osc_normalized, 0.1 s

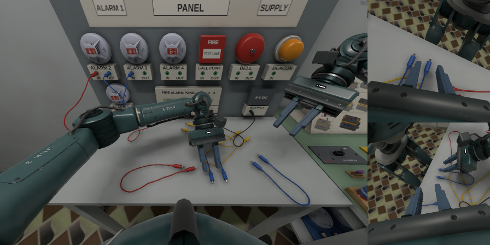R 351 -256 201, -39 59 -70, 84 54 -1, 28. L 339 -88 45, -69 -17 -70, -24 97 1, 34. Base. Head 0 40. Camera 114 0 413, 77 0 -64, 0 -100 0

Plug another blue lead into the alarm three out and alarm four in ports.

[0.000, 0.000, 0.000, 0.000, 0.000, 0.000, 0.50, -0.024, -0.007, -0.050, 0.007, -0.003, 0.009, 0.39, 0.000, 0.000, 0.000, 0.000, 0.000]
